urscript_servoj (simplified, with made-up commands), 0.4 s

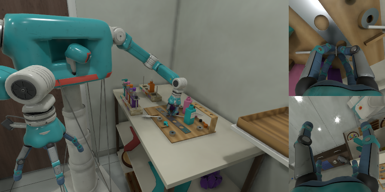R joints 68 46 -69 92 -100 86 148, 485 -202 214, 0 0 -100, 0 100 0, 126, tips 0 -73 123, 72 0 123, 0 72 123, -72 0 123. L joints 2 59 -17 88 -116 82 -90, 312 512 35, -11 -9 -99, -11 -99 10, 15, tips 0 12 122, 14 0 123, 0 -17 123, -14 0 122. Torso joints 579. Base. Camera 867 -232 542, -68 62 -40, 66 75 4
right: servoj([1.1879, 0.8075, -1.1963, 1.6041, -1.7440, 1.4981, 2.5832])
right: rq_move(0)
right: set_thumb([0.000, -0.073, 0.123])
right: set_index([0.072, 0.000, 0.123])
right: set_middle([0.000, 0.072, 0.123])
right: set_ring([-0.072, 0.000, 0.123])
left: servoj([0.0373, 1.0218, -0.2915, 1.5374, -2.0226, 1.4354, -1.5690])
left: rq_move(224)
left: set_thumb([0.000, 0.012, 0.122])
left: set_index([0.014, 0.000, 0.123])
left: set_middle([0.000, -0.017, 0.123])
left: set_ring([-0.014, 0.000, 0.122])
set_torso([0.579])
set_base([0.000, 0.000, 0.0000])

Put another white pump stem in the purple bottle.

left: servoj([0.0322, 1.0402, -0.2808, 1.5662, -2.0080, 1.4508, -1.5540])
left: rq_move(254)
left: set_thumb([0.000, 0.005, 0.118])
left: set_index([-0.001, 0.000, 0.115])
left: set_middle([0.000, -0.002, 0.115])
left: set_ring([-0.001, 0.000, 0.115])
